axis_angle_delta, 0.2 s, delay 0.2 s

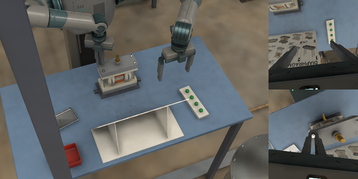R 431 -61 1082, -1 -1 -100, 50 87 -1, 12. L 700 195 1191, 0 0 -100, 0 100 0, 128. Base. Camera 1532 -394 2420, -53 26 -81, 39 92 3

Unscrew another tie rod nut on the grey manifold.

right position: 0.0 0.0 0.0; rotation: 0.00 0.00 1.00 58.4; gripper: 0.6
left position: 0.0 0.0 0.0
base: 0.0 0.0 0.0
